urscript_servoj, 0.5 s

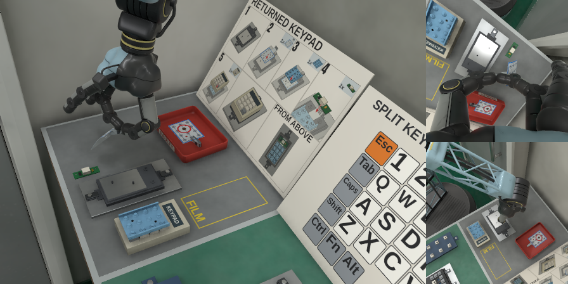R joints 29 41 40 104 -21 56 -73, 656 33 114, -21 11 -97, -3 99 12, 0, tips 0 -13 157, 30 113 166, 0 8 160, -30 113 166. Torso joints 474. Camera 178 -491 661, 65 42 -64, 57 -82 5
servoj([0.5064, 0.7170, 0.6896, 1.8184, -0.3612, 0.9792, -1.2817])
rq_move(255)
set_thumb([0.000, -0.013, 0.157])
set_index([0.030, 0.113, 0.166])
set_middle([0.000, 0.008, 0.160])
set_ring([-0.030, 0.113, 0.166])
set_torso([0.474])

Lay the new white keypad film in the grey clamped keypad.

servoj([0.5265, 0.7436, 0.7363, 1.8026, -0.4896, 1.0640, -1.5830])
set_thumb([0.000, -0.012, 0.157])
set_index([0.030, 0.113, 0.165])
set_middle([0.000, 0.005, 0.159])
set_ring([-0.030, 0.114, 0.165])
